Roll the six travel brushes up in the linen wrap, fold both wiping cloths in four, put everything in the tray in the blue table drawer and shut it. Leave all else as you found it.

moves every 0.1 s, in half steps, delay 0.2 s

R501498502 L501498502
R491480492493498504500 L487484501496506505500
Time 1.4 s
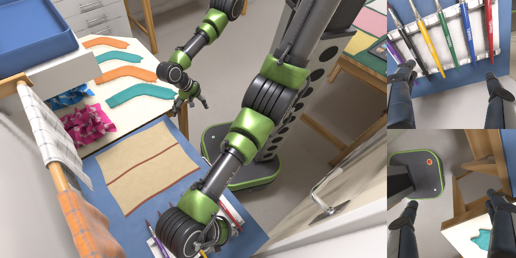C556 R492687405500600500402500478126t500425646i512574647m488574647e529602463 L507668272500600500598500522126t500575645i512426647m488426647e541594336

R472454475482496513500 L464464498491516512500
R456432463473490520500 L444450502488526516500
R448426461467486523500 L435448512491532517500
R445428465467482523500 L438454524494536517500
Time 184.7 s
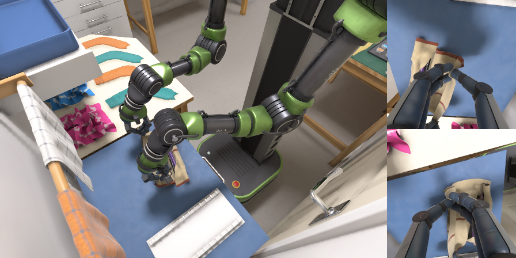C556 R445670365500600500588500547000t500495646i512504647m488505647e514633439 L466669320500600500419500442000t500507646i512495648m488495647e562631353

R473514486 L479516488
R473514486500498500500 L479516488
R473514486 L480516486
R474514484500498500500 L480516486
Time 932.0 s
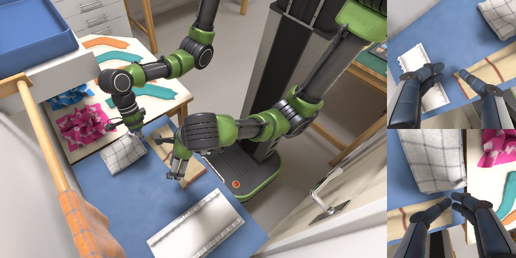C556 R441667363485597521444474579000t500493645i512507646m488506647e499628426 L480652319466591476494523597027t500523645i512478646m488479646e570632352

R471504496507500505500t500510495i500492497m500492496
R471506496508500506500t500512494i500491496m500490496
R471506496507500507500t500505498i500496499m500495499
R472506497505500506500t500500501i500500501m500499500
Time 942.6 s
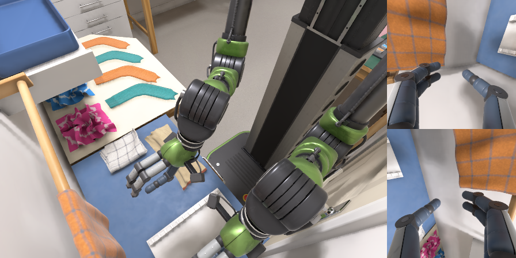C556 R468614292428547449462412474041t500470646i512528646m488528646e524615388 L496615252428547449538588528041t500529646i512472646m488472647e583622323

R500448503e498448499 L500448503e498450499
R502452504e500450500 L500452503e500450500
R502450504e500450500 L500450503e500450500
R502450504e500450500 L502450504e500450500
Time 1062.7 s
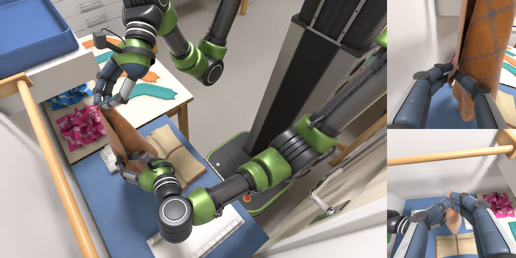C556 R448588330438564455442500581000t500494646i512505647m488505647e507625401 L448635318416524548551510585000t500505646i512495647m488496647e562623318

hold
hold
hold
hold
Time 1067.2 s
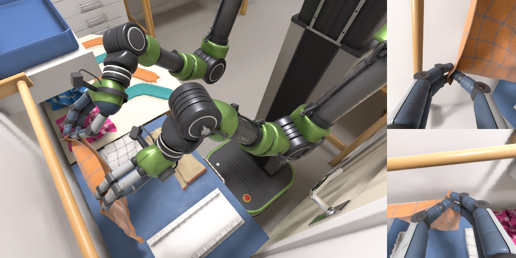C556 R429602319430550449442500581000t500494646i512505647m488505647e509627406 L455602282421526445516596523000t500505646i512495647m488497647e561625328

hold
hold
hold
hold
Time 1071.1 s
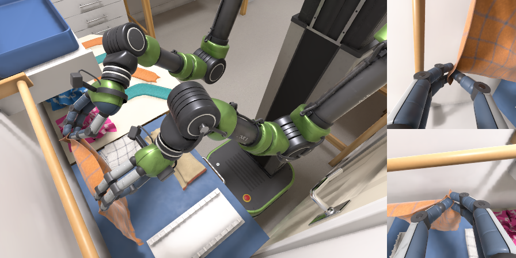C556 R429602319430550449442500581000t500494646i512505647m488505647e509627406 L455602282421526444516596522000t500505646i512495647m488497647e561625328

R522498521497500505500 L526500523
R527498524497500505500 L529502528499500502500
R529500528497500505500 L533504530
R529500528497500505500 L533504530
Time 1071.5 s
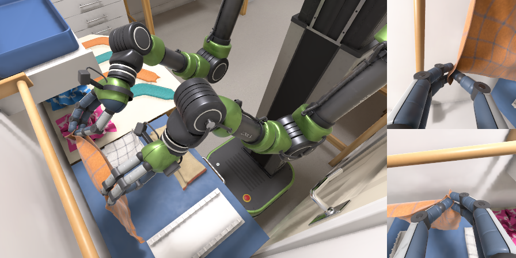C556 R431602322429548449442500581000t500494646i512505647m488505647e512629408 L458602285421526444515596522000t500505646i512495647m488497647e563626329

R529502528497500505500 L533504530
R530500526497500505500 L533502530
R530500526497502505500 L533504530499500502500
R532500527495502507500 L533504530
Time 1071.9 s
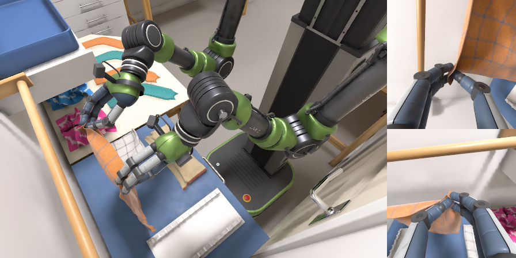C556 R436602327428545448442500581000t500494646i512505647m488505647e517631413 L464603290421525444515596522000t500505646i512495647m488497647e568628332

R531502529495500507500 L533504530
R531502529 L533502530
R529500528497500505500 L533502530
R529500528497500505500 L533504530499500502500
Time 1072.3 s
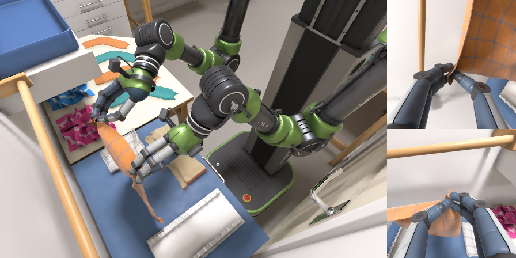C556 R442603332426541447442500581000t500494646i512505647m488505647e524633419 L469604296421524444514597521000t500505646i512495647m488497647e574630334

R529502528498500506500 L533504530
R529500528497500508500 L533504530
R530500526495500507500 L533504530
R530500526497500505500 L533504530
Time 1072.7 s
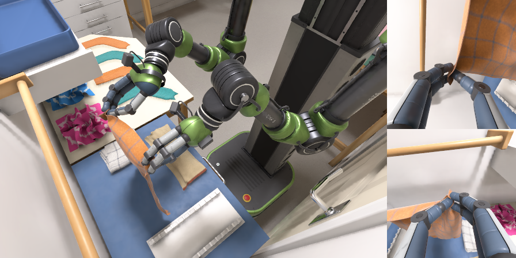C556 R447603337425538446442500581000t500494646i512505647m488505647e531634424 L475605301421523443514597521000t500505646i512495647m488497647e580632337

R530500526497500505500 L533504530499500502500
R528502527497500505500 L531502529
R527500524497500505500 L529502528
R522500521 L524502522
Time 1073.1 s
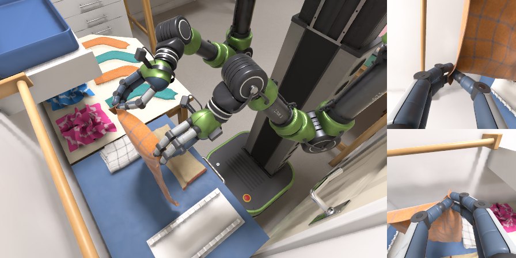C556 R452603341424534445442500581000t500494646i512505647m488505647e538634430 L480606307421523443513597521000t500505646i512496647m488497647e586633338

R517500514498500503500 L517502514
L509500509
L505500503
hold
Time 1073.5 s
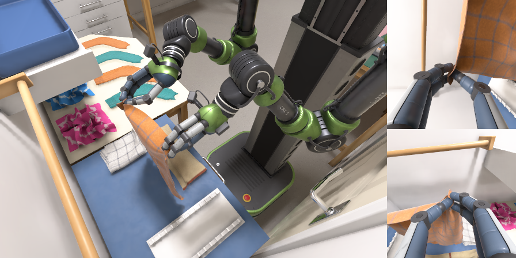C556 R455603345423531445442500581000t500494646i512505647m488505647e543634435 L484606310421522443513597520000t500505646i512496647m488497647e590634339

hold
hold
hold
hold
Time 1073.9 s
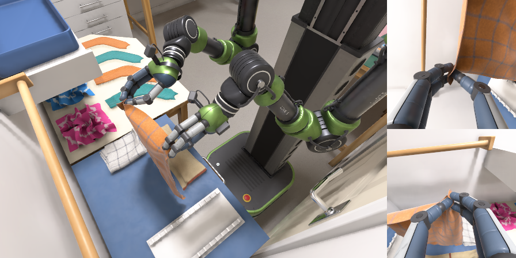C556 R455603345423531445442500581000t500494646i512505647m488505647e544634435 L484606311421523443513597520000t500505646i512496647m488497647e591634339

hold
hold
hold
hold
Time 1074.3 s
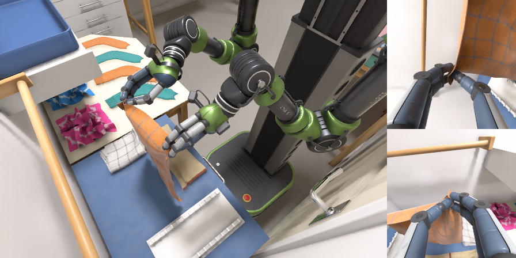C556 R455603345423531445442500581000t500494646i512505647m488505647e544634435 L484606311421523443513597520000t500505646i512496647m488497647e591634339

hold
hold
hold
hold
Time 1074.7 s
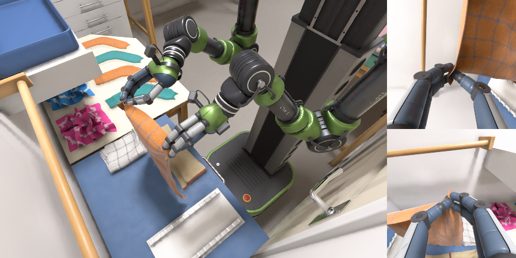C556 R455603345423531445442500581000t500494646i512505647m488505647e544634435 L484606311421523443513597520000t500505646i512496647m488497647e591634339

hold
hold
hold
hold
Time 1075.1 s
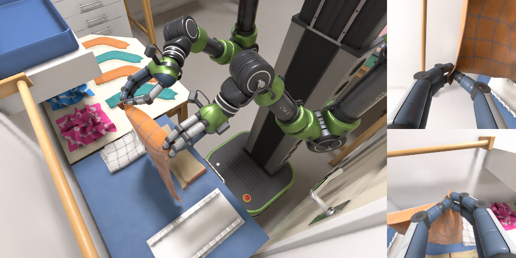C556 R455603345423531445442500581000t500494646i512505647m488505647e544634435 L484606311421523443513597520000t500505646i512496647m488497647e591634339

hold
hold
hold
R504502501 L504502501
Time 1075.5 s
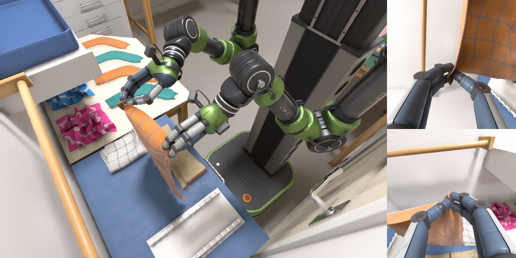C556 R455603345423531445442500581000t500494646i512505647m488505647e544634435 L484606311421523443513597520000t500505646i512496647m488497647e591634339

R507508500 L507508500
R511516498 L511514498
R512522496 L512520496
R512528496 L513524495
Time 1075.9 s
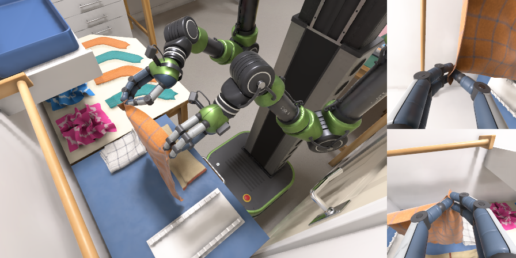C556 R456605345423531445442500581000t500494646i512505647m488505647e545634436 L485608310421523443513597520000t500505646i512496647m488497647e593634339

R511530495 L512528494
R504530491 L506528492
R496528488 L498528489
R488526486 L489524488
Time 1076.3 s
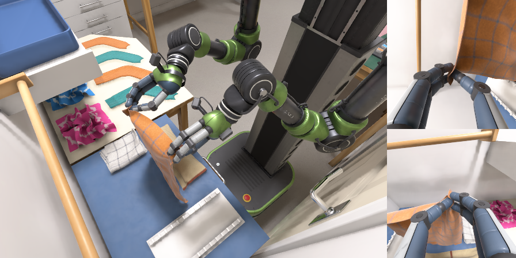C556 R457610343423531445442500581000t500494646i512505647m488505647e548633439 L487613309421523443513597521000t500505646i512496647m488497647e598634339

R483524486 L483524486
R483522486 L482522485
R482522485 L482520485
R482520485501500498500 L483518486501500498500
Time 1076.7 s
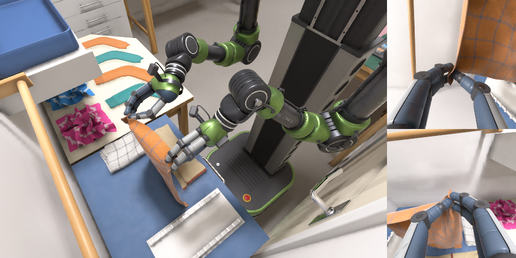C556 R454615341423531445442500581000t500494646i512505647m488505647e546633438 L484618306421523443513597520000t500505646i512496647m488497647e598634339

R480520486 L482518485502500497500
R480520486 L482518485502500497500
R480520486501500498500 L480520483502500497500
R480520483 L482518485502500497500
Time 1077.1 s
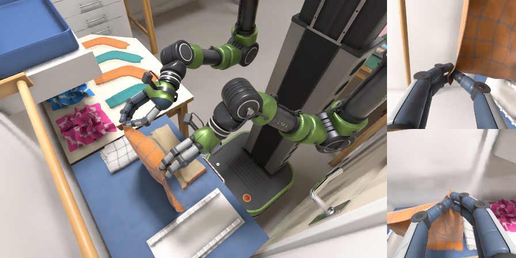C556 R451619338423532445442500581000t500494646i512505647m488505647e544634436 L480621304421524444514597521000t500505646i512496647m488497647e596634339

R480520483 L482518485503500495500
R480520483501500498500 L482518485503500495500
R482518485 L482520485503500495500
R482518485501500498500 L480518483503500495500
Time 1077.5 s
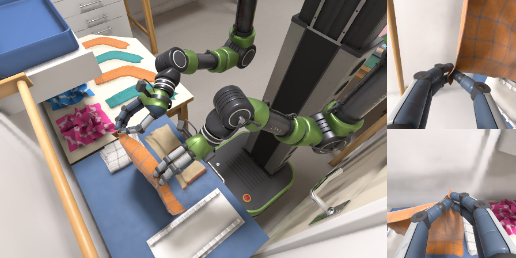C556 R447623335423533445442500581000t500494646i512505647m488505647e541634434 L477624301422527444517596523000t500505646i512495647m488497647e593634338

R482520485501500498500 L482518485503500495500
R480520483501500498500 L482518485503500495500
R480520486502500497500 L482518485503500495500
R480520486 L480520483505500493500
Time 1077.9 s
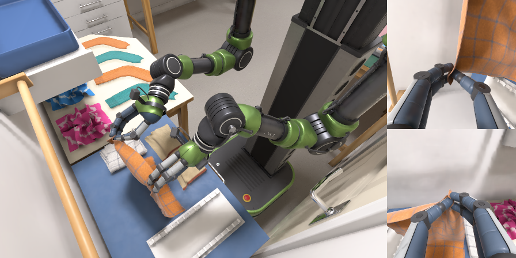C556 R443626332424534445442500581000t500494646i512505647m488505647e538634431 L473628298423531445520595525000t500505646i512495647m488497647e589633337

R482520485502500497500 L480518483505500493500
R482520485 L482518485505500493500
R480520483502500497500 L482518485505500493500
R480520483 L482518485506500492500
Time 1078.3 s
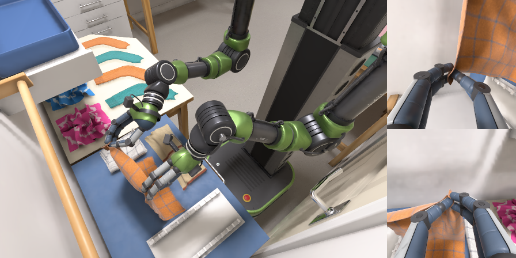C556 R439631329424536446442500581000t500494646i512505647m488505647e535634428 L469632295424535445523593528000t500505646i512495647m488497647e584633336

R482520485502500497500 L482518485506500492500
R482520485 L482518485506502492500
R482520485502500497500 L482518485505502493500
R482520485 L480518483505500493500
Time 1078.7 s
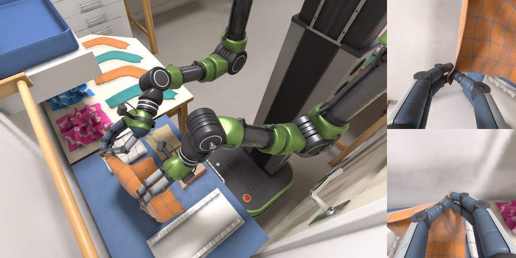C556 R435634326425538446442500581000t500494646i512505647m488505647e531634425 L465636292426541447528591531000t500505646i512495647m488497647e579632334

R482520485502500497500 L482520485506500492500
R483522486 L482520485506500492500
R483522486502500497500 L482518485506500492500
R483524486502500497500 L482520485506500492500
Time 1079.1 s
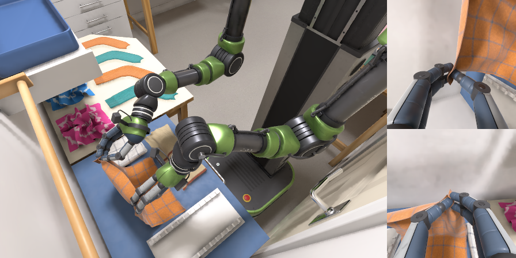C556 R432639323426540447442500581000t500494646i512505647m488505647e528634422 L461640289427546449532589534000t500505646i512495647m488497647e574630332

R483524486502500497500 L483520486507500490500
R483522486502500497500 L483522486507500490500
R483522486 L483520486507500490500
R485524487502500497500 L483520486507500490500
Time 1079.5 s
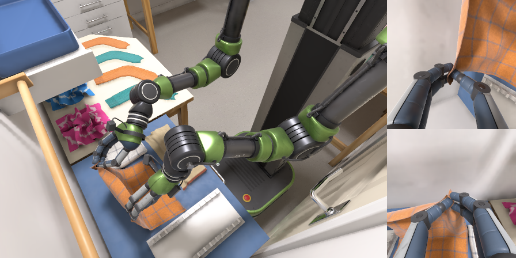C556 R428643320426542447442500581000t500494646i512505647m488505647e525633419 L458644286430552451537585537000t500505646i512495647m488497647e569628330

R485524487 L483520486508500489500
R488526489502500497500 L486522485508500489500
R490528490502500497500 L489524488508500489500
R495528494502500497500 L494522491507500490500
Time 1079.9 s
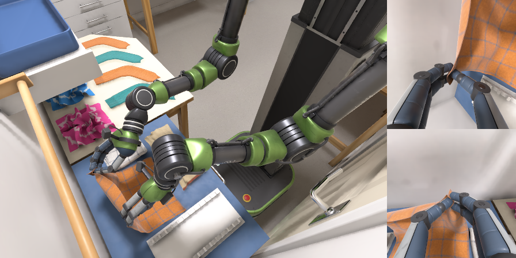C556 R425648317427544448442500581000t500494646i512505647m488505647e522632417 L454648283434559453542581541000t500505646i512495647m488497647e564626328

R501528498 L500520497507500490500
R504522501501500498500 L501516498506500492500
R506516502 L503512500505500493500
hold
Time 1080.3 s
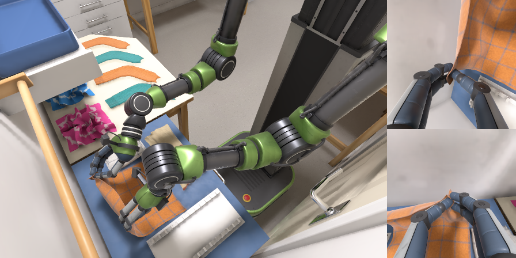C556 R424653316428546448442500581000t500494646i512505647m488505647e520632415 L453653282438565456547576545000t500505646i512495647m488497647e559624325

hold
R502500501
hold
hold
